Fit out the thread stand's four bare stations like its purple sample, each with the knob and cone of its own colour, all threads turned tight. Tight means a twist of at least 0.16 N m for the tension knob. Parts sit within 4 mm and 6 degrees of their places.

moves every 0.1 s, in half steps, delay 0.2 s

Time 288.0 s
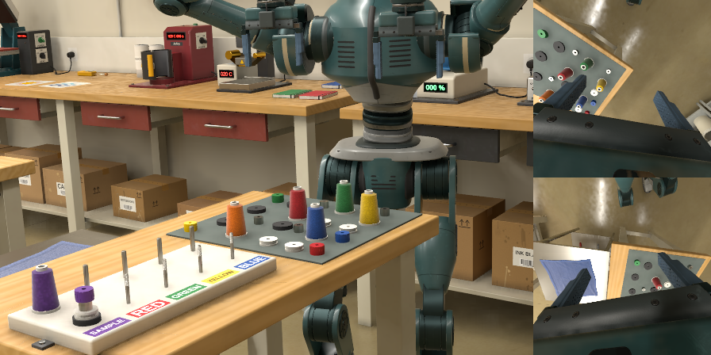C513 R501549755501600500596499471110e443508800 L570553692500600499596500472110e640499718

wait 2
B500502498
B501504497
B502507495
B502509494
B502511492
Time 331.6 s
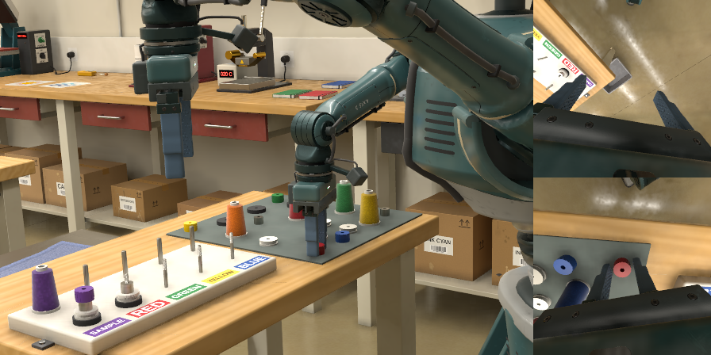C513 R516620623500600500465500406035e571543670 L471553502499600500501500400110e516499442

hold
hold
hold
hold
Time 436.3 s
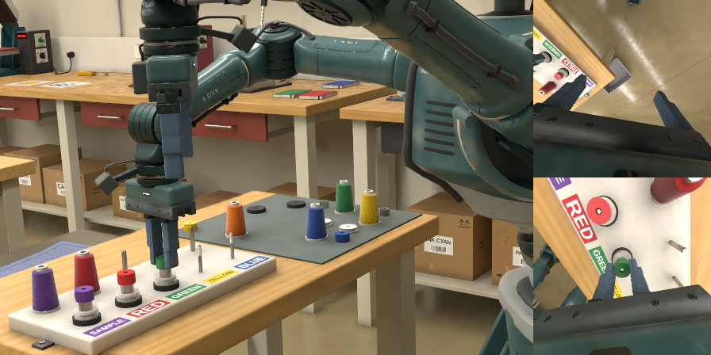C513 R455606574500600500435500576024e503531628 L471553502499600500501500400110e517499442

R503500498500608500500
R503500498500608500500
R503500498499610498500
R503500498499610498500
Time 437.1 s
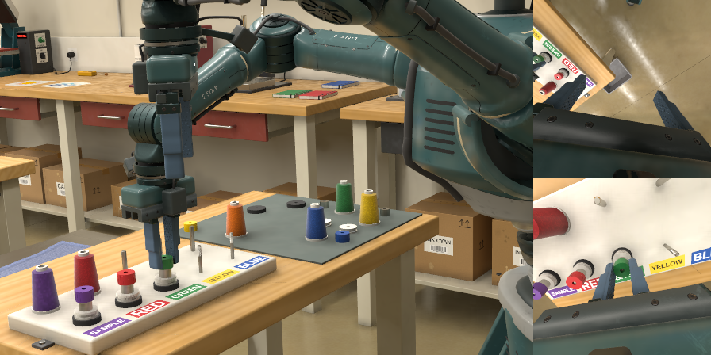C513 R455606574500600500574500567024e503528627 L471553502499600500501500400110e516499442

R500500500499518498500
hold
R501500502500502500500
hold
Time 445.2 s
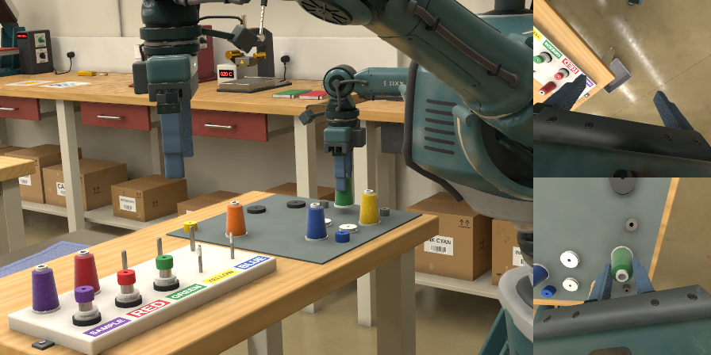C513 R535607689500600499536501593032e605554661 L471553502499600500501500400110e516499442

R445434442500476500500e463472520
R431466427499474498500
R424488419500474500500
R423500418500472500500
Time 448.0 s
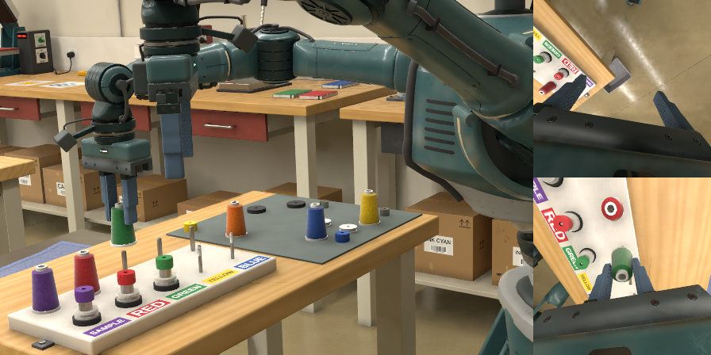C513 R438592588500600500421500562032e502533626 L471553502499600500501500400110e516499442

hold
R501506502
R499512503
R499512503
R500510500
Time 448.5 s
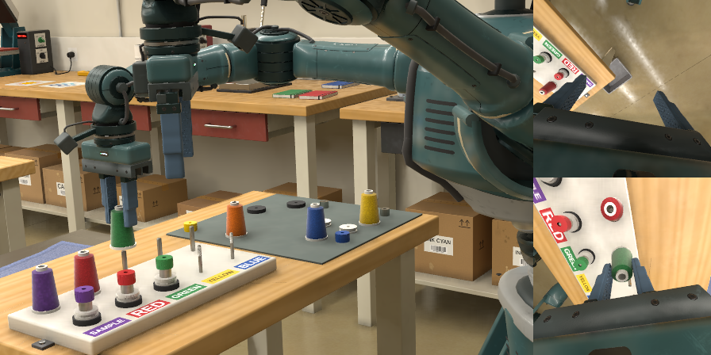C513 R438593588500600500421500562032e502534626 L471553502499600500501500400110e516499442

R502514499
R500520500
R501526502
R500532500
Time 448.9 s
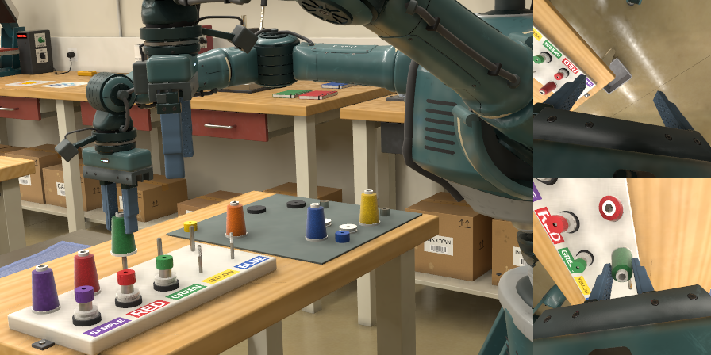C513 R438596588500600500422500562032e502535626 L471553502499600500501500400110e516499442

R500536500
R500534500
R500524500
R500516500
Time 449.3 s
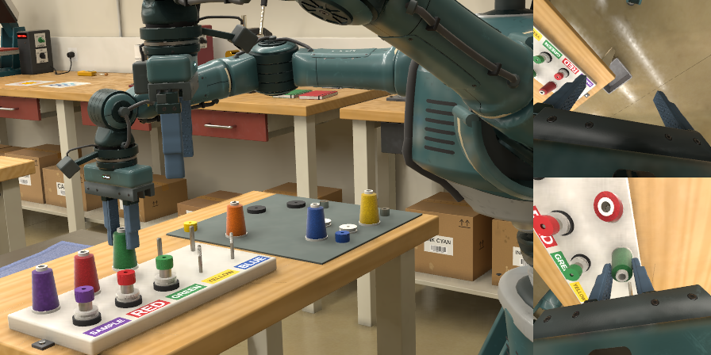C513 R438603588500600500422500562032e502538626 L471553502499600500501500400110e516499442

R500510500
R500506500499500498513
hold
R500502500500500500500
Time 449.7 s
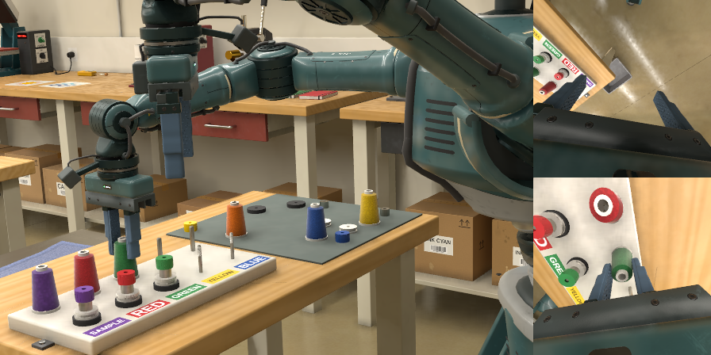C513 R438606588500600500422500562032e501540626 L471553502499600500501500400110e516499442

hold
hold
hold
R500482500
R501464502
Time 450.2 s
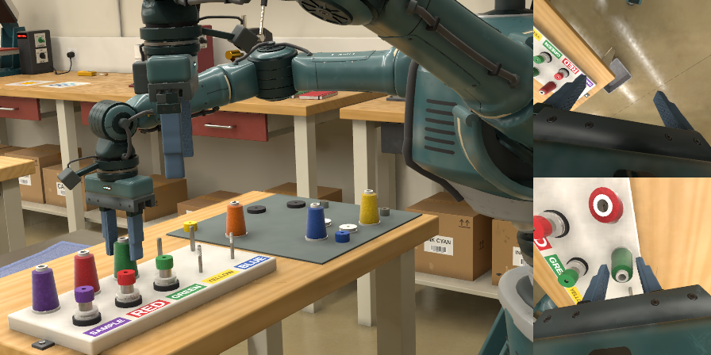C513 R438606588500600500422500562045e501540626 L471553502499600500501500400110e516499442

R505442509500498500500
R512436523500496500500
R522452552500494500500
R534482577500490500500
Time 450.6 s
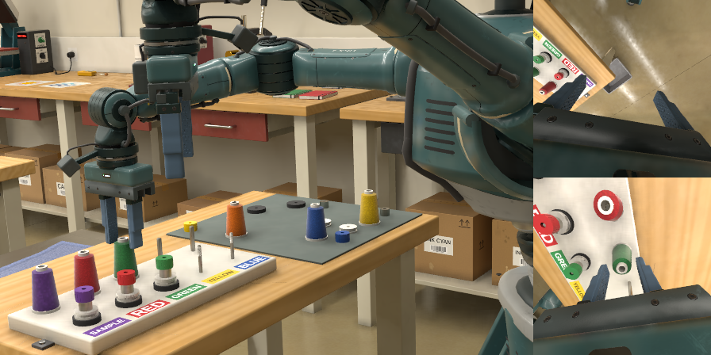C513 R438600589500600500421500562045e502537627 L471553502499600500501500400110e516499442

R542498594500488500500
R544500597500486500500
R545500599499486498500e561498568
R545500599499486498503e562496561
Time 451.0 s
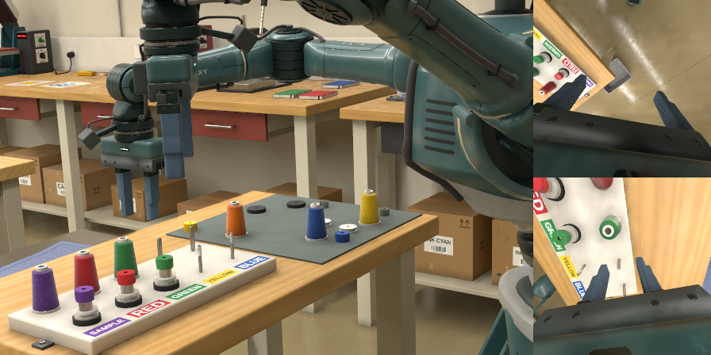C513 R445594603499600500417500556045e510534639 L471553502499600500501500400110e516499442

R546500601502486499500
R547500598502486499500
R545500599500488500500
R545498599500488500500
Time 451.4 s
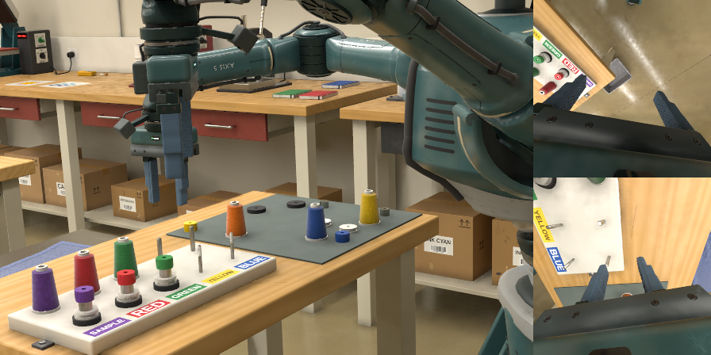C513 R454594624500600499412500548048e523534653 L471553502499600500501500400110e516499442

R546500601502486499500
R545500599502486499500
R545500599500486500500
R545500599500486500500
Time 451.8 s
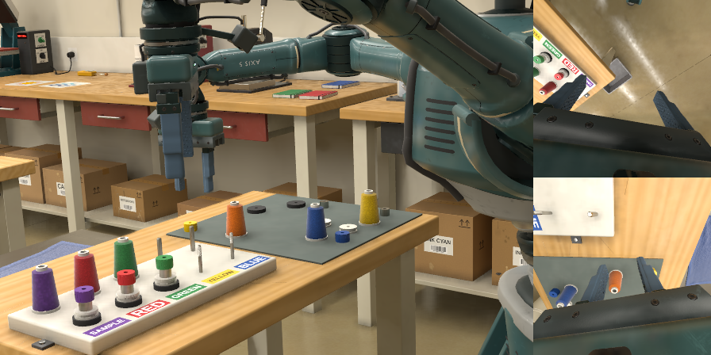C513 R464594644500600500408500539048e537536662 L471553502499600500501500400110e516499442

R545500599500486500500
R545500599502486499500
R545502599502486499500
R544506597500488500500
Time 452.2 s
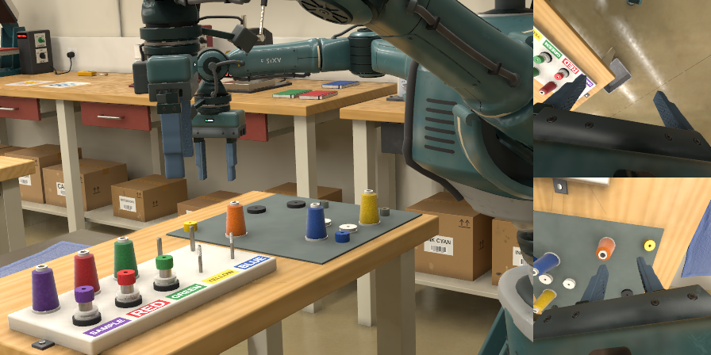C513 R474594665499600499404500529048e549537666 L471553502499600500501500400110e516499442

R542524594499488498500
R539544589500488500500
R535562579500488500500
R530568566500490500500
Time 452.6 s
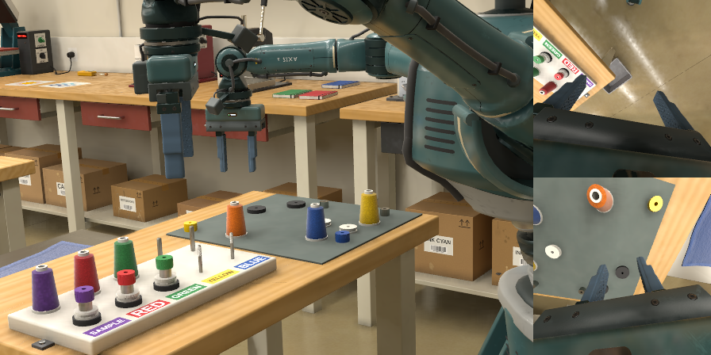C513 R483596685500600499402500520048e556539668 L471553502499600500501500400110e516499442

R518556543
R511536522
R504516507
hold
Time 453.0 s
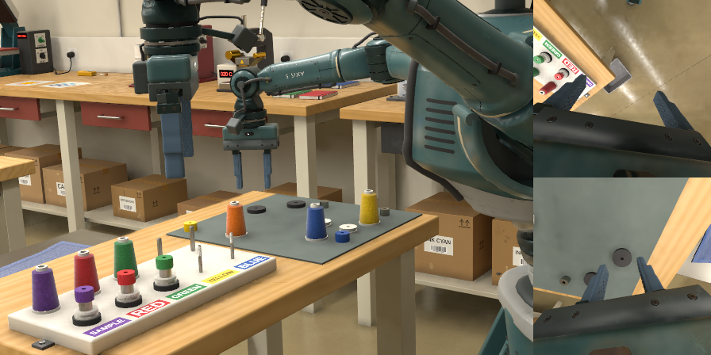C513 R489608699500600499401500514048e556541668 L471553502499600500501500400110e516499442

hold
hold
R498512501
R498524501
R500536500
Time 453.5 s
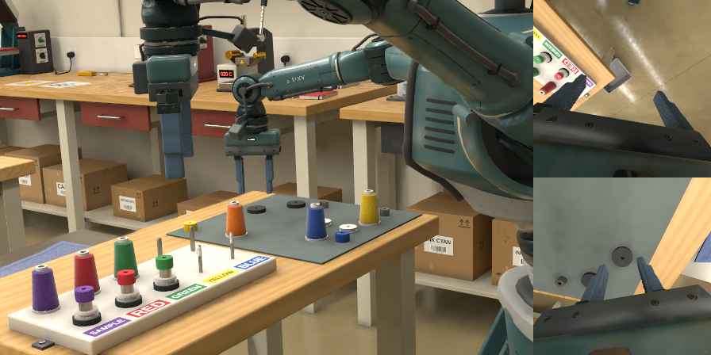C513 R490610700500600499401500514048e556541668 L471553502499600500501500400110e516499442

R502538499
R500532500e490500499
R500522500
R497512499
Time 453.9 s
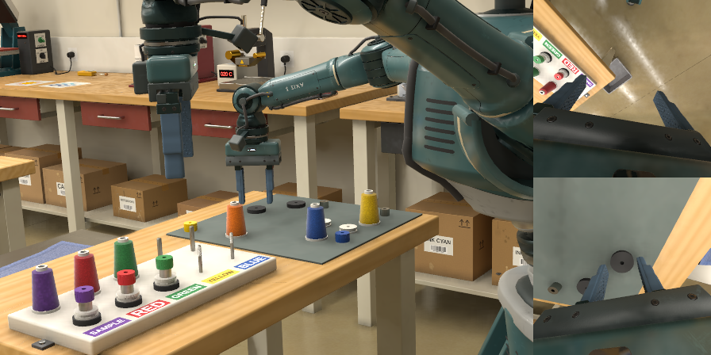C513 R490617700500600499401500514048e555543668 L471553502499600500501500400110e516499442

hold
R500502500
R502500499500500500460
R502500499500500500460
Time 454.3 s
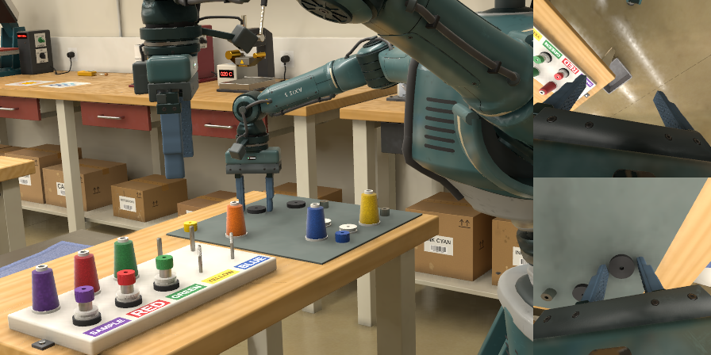C513 R490620700500600499401500514048e553543668 L471553502499600500501500400110e516499442

R500500500500500500460
R500500500500500500490
R500500500500500500490
R500500500500500500490
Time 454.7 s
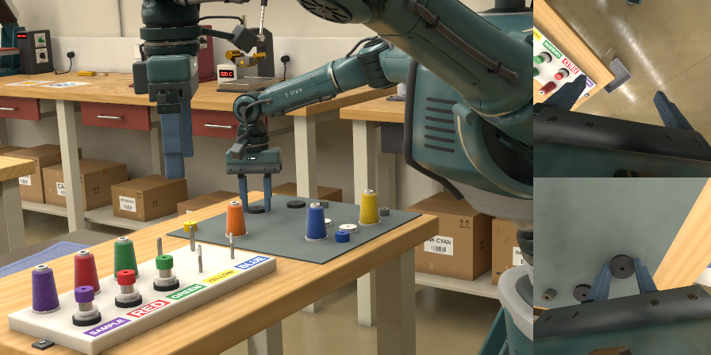C513 R490620700500600499401500514036e553543668 L471553502499600500501500400110e516499442

R500500500500500500490
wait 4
R500484500
R499464498
R498432492500498500500
R497412479500496500500
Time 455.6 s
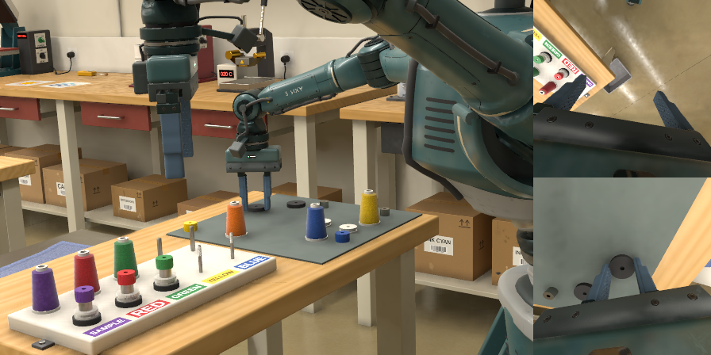C513 R490618700500600499401500514036e554542668 L471553502499600500501500400110e516499442

R491412454500494500500
R486432429500490500500
R483462408502488499500
R481486397500486500500
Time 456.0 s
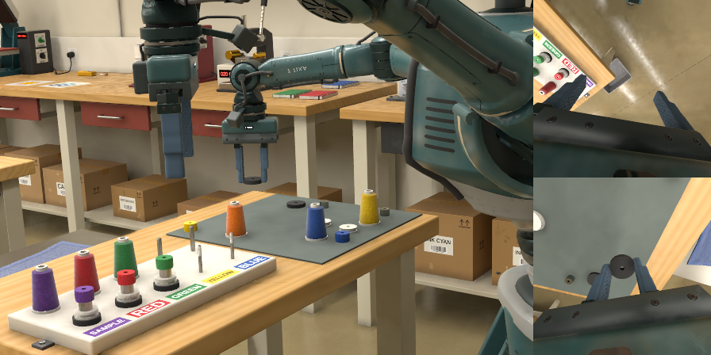C513 R489602693500600499401500510036e559540669 L471553502499600500501500400110e516499442

R479498391499486498500
R479502391497486499500
R478502392500486500500
R479502394498486501500e471492494 Le501500502
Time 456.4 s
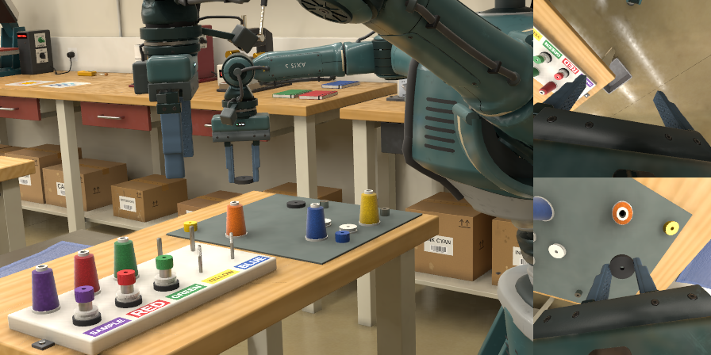C513 R484598672500600500400500501036e559539669 L471553502499600500501500400110e516499442

R481500393498484501500
R481498393500486500500
R479502391499486498500
R479502391499486498500
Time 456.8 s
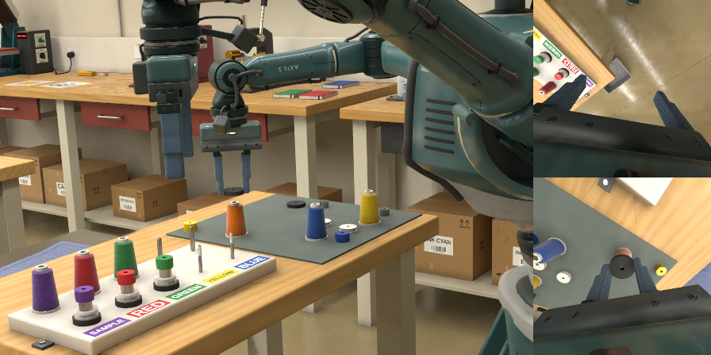C513 R480598650500600500401500490036e553538668 L471553502499600500501500400110e517499442

R479500394498486501500
R481500393498484501500e437492472
R481500393500484500500e434486467
R481498393500486500500
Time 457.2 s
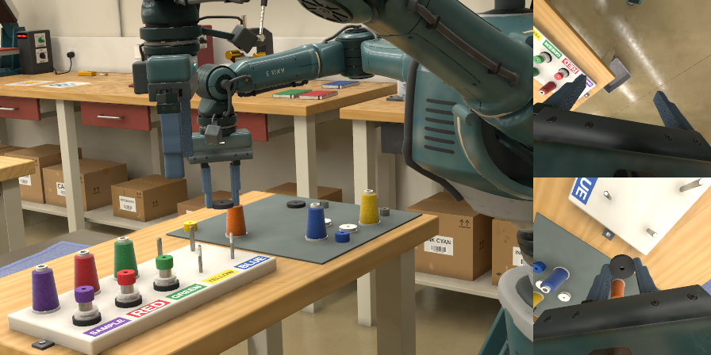C513 R475598627500600500402500480036e542537664 L471553502499600500501500400110e517499442

R479498391500486500500
R479500394498486501500
R480502405498486501500
R484506419498488501500
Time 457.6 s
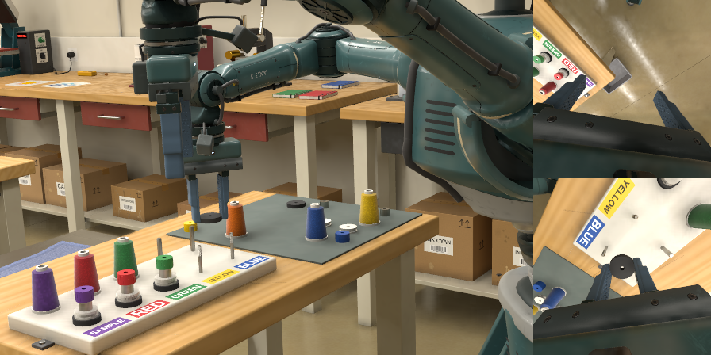C513 R471598605500600500405501469036e527535656 L471553502499600500501500400110e517499442

R490514448
R496520474500498500500
R500514493
R499506498
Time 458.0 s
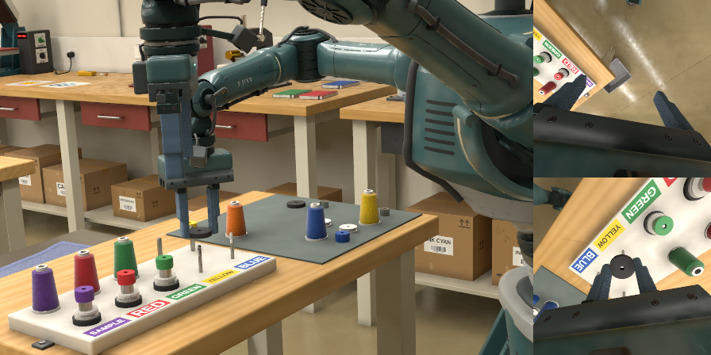C513 R468600590500600500407500463036e516536647 L471553502499600500501500400110e517499442

hold
hold
R499504503
R499508503
R498510501
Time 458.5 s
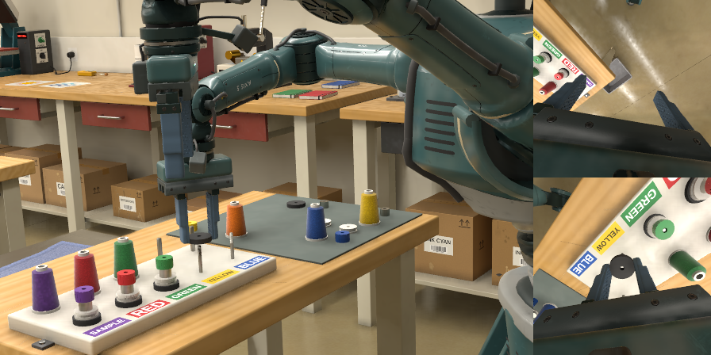C513 R468602590500600500407500463036e515536646 L471553502499600500501500400110e517499442

R500508500
R500510500
R500510500
hold
